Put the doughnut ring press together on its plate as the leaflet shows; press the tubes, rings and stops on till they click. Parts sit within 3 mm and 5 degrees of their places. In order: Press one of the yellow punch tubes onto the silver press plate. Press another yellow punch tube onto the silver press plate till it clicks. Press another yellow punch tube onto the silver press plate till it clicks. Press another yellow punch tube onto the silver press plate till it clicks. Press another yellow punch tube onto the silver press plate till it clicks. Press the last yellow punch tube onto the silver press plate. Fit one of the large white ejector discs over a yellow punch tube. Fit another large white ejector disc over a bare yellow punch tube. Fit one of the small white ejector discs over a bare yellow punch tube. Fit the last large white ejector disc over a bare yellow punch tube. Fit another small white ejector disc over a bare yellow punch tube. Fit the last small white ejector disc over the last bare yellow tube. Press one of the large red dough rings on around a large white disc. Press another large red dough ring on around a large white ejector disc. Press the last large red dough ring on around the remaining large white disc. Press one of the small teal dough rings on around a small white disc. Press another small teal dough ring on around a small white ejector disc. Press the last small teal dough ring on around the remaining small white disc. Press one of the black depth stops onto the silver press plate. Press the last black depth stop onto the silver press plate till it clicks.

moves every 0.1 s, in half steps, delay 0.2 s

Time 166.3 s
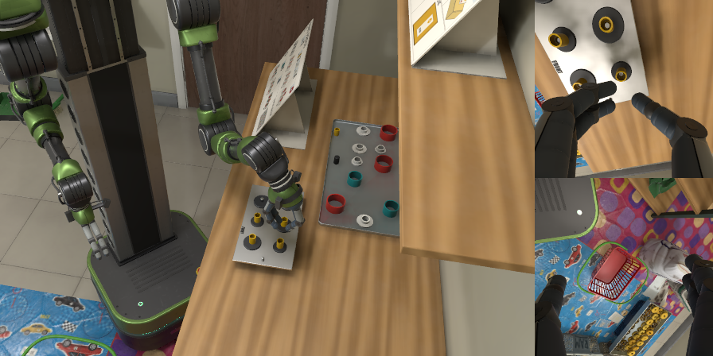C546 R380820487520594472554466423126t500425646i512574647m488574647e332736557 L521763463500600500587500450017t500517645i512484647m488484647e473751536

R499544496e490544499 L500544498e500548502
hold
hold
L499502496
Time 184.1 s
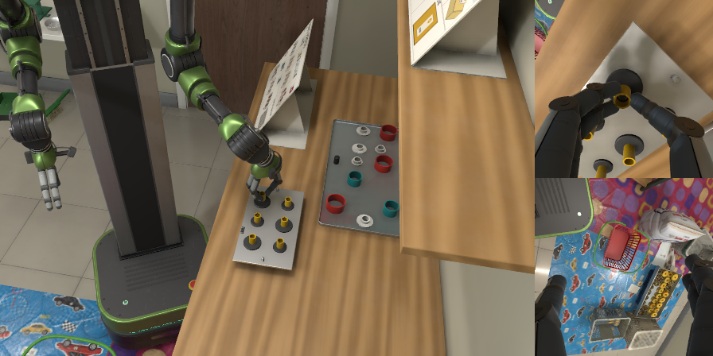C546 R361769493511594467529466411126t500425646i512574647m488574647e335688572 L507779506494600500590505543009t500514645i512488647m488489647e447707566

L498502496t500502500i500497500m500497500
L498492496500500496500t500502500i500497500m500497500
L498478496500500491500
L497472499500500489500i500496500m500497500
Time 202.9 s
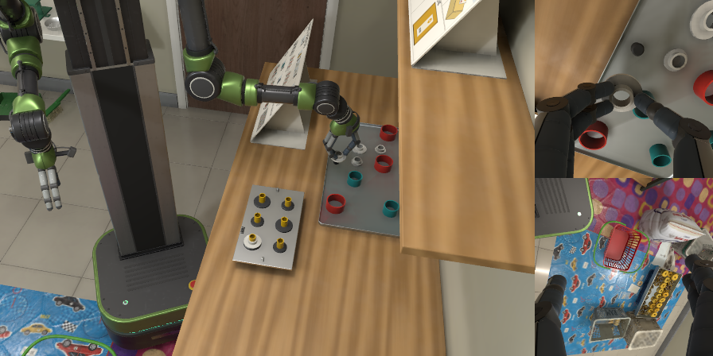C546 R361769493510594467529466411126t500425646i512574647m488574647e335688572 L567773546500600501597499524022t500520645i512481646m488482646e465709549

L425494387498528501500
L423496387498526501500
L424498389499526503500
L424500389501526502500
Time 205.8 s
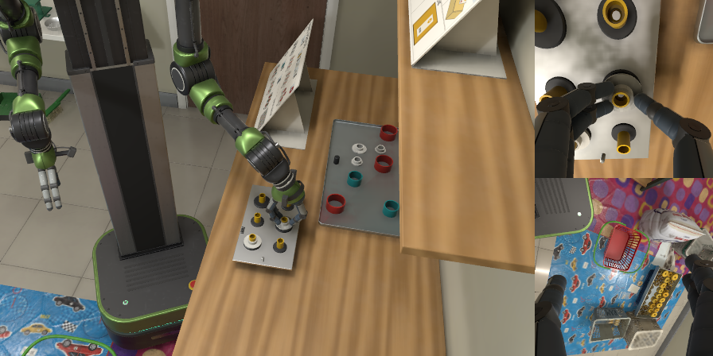C546 R361769493511594467529466411126t500425646i512574647m488574647e335688572 L524780483500600500596500471022t500520645i512481646m488482646e456709553

Lt500501500i500499500m500499500
Lt500502500i500498500m500498500
Lt500503500i500497500m500497500
Lm500497500
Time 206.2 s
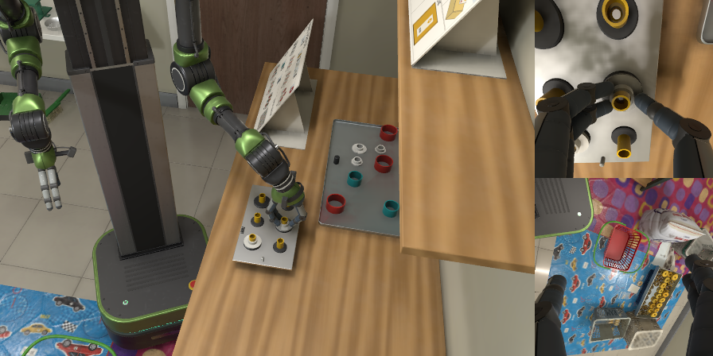C546 R361769493511594467529466411126t500425646i512574647m488574647e335688572 L524782483500600500596500471023t500521645i512481646m488481646e456709553

Li500498500
hold
hold
L499484498
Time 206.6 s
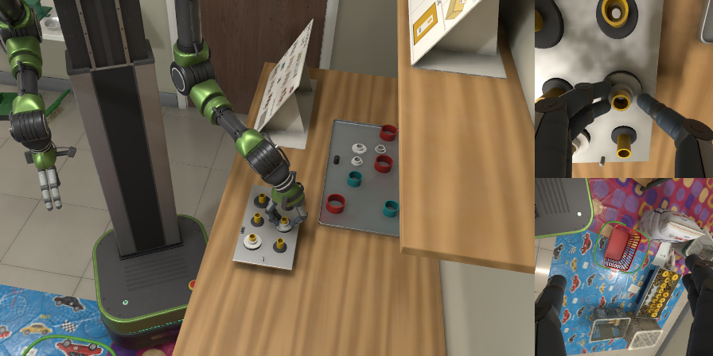C546 R361769493511594467529466411126t500425646i512574647m488574647e335688572 L524782483500600500596500471028t500523645i512478646m488478646e456709553

L500468500i500499501m500499501
L505454506500498500500i500500501
L515456519500494500500
L537464545502484499500
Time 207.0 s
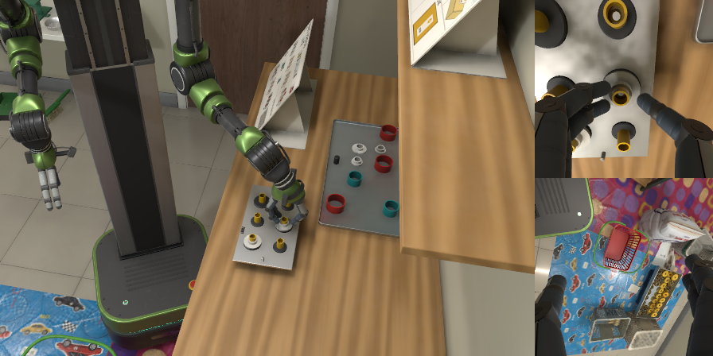C546 R361769493511594467529466411126t500425646i512574647m488574647e335688572 L524780483500600500596500471029t500523645i512478646m488478646e455709553

L560474570502476499500
L576486591502470499500m500501500
L582494601500466500500
L586498604500466500500
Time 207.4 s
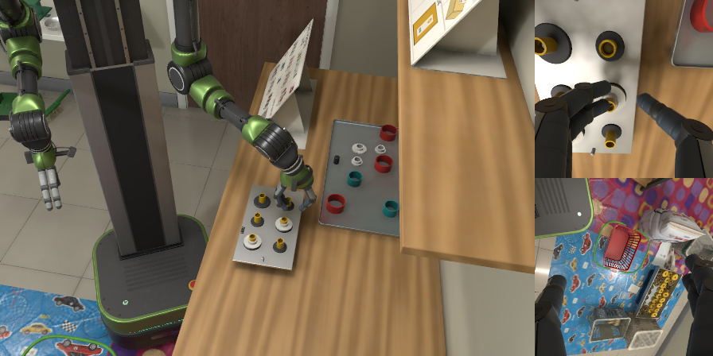C546 R361769493511594467529466411126t500425646i512574647m488574647e335688572 L531772492500600500598500480029t500523645i512478647m488477647e454709554

L586500604502464499500
L586502604502466499500
L587506606504464498500
L587510606501464497500
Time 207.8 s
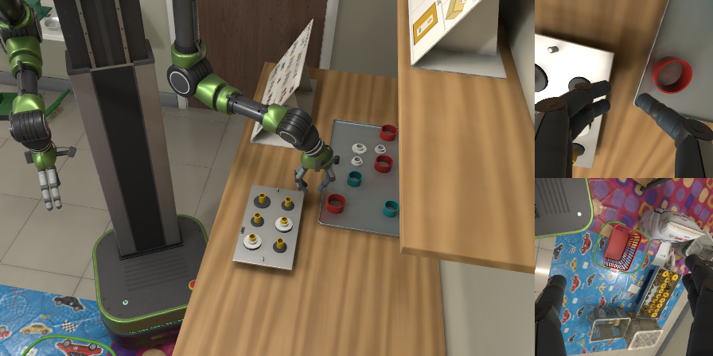C546 R361769493511594467529466411126t500425646i512574647m488574647e335688572 L544772508499600499600501498029t500523645i512478647m488478647e454709552

L586512604501464497500
L586516604502466499500
L586520604502466499500
L586524604502466499500
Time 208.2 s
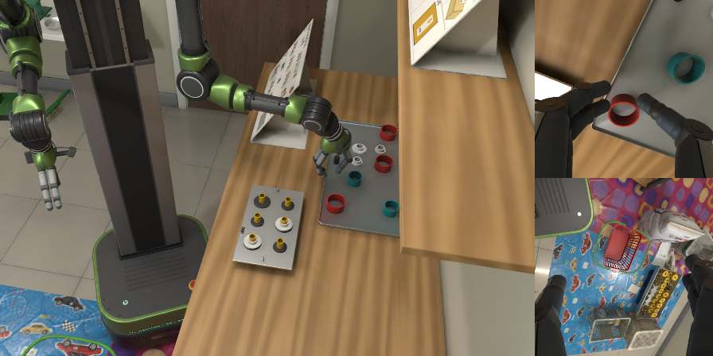C546 R361769493511594467529466411126t500425646i512574647m488574647e335688572 L560773528499600499598501521029t500524645i512478647m488478647e461709549

L583526603502466499500
L582528599504466498500
L577530593502468499500
L561530573502474499500
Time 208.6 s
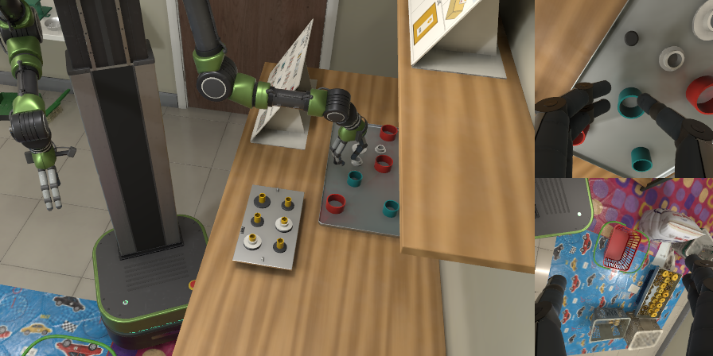C546 R361769493511594467529466411126t500425646i512574647m488574647e335688572 L575777547499600499591501541029t500524645i512478647m488478647e473708547

L543528551502482499500
L520520526
L509510509
hold
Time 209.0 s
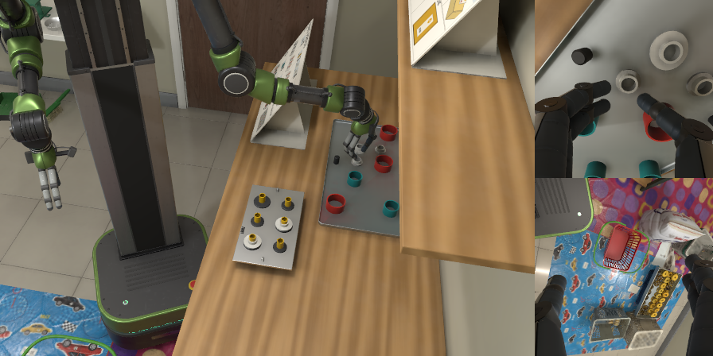C546 R361769493511594467529466411126t500425646i512574647m488574647e335688572 L585782559499600500584501554029t500524645i512478647m488478647e487705549

hold
hold
L498514496
L498526496
L498536496
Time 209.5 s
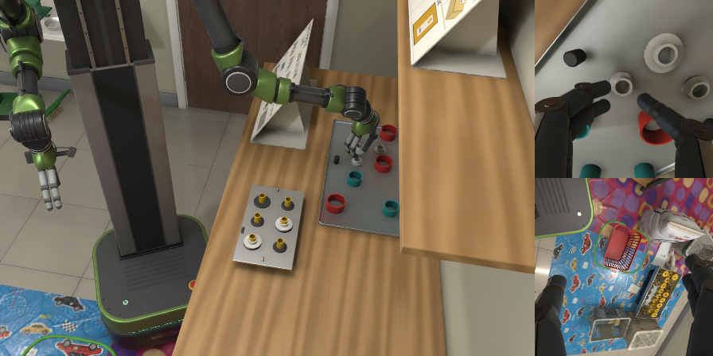C546 R361769493511594467529466411126t500425646i512574647m488574647e335688572 L586783560500600500584500554029t500524645i512478647m488478647e489705549

L501538497
L499534498
L499528498t500496500i500505500m500505500
L499518498t500495500
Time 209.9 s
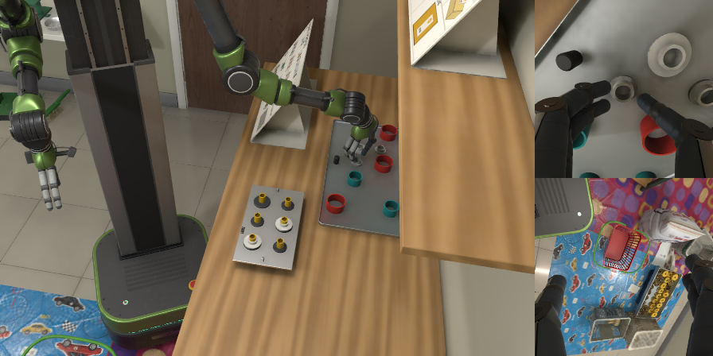C546 R361769493511594467529466411126t500425646i512574647m488574647e335688572 L586788560499600500584500554029t500524645i512478647m488478647e490704549

L499512498t500495500i500506500m500505500
Lt500498500i500506500m500501500
Lt500497499i500503499m500503499
Lt500494498i500505498m500505498
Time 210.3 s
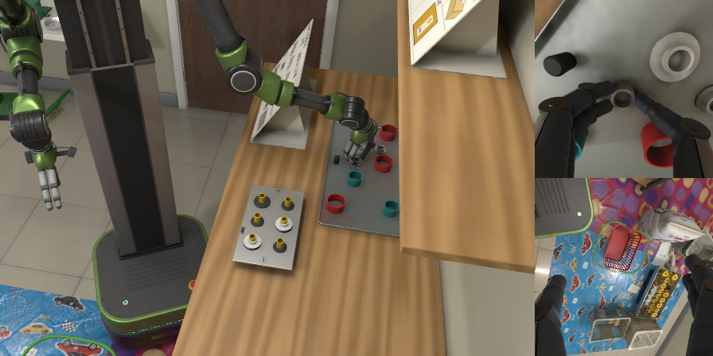C546 R361769493511594467529466411126t500425646i512574647m488574647e335688572 L586791560500600500584500554022t500520646i512481647m488481647e492703549

Lt500493497
Lt500493498i500506498m500506498
L498500496i500507498
L498484496m500507498
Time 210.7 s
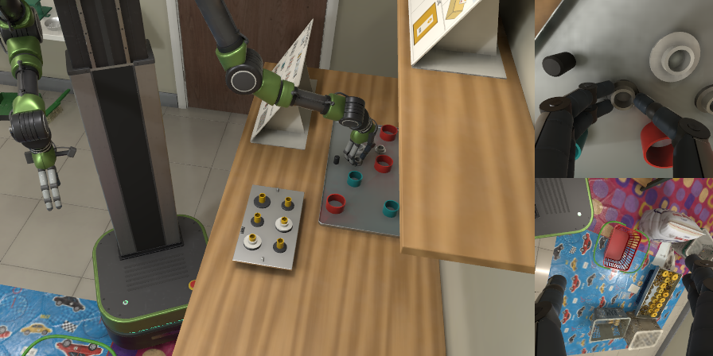C546 R361769493511594467529466411126t500425646i512574647m488574647e335688572 L586792560500600500584500554021t500519645i512481647m488481647e492703549

L498466496
L498448495
L490440487500502500500
L475442463500510500500
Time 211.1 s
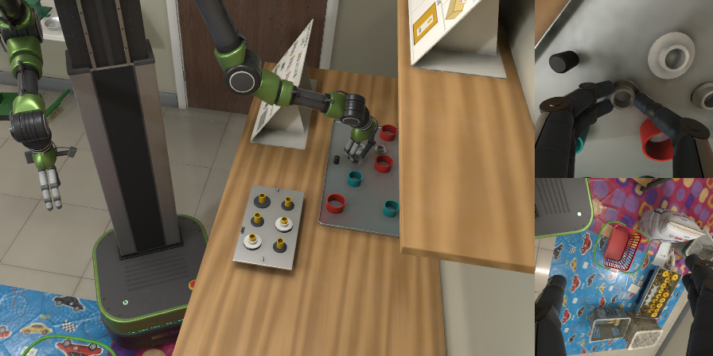C546 R361769493511594467529466411126t500425646i512574647m488574647e335688572 L586789560500600500584500554021t500519645i512481647m488481647e491704549

L456450436500518500500
L440460411500526500500
L430468398500530500500
L425474391500534500500
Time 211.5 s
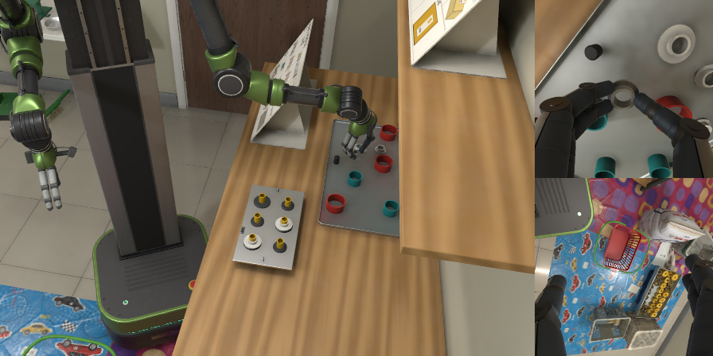C546 R361769493510594467529466411126t500425646i512574647m488574647e335688572 L582779553500600500587500549021t500519645i512481647m488482647e484706548

L424478389500534500500
L423482387498534501500
L423484387498534501500
L423488387498534501500
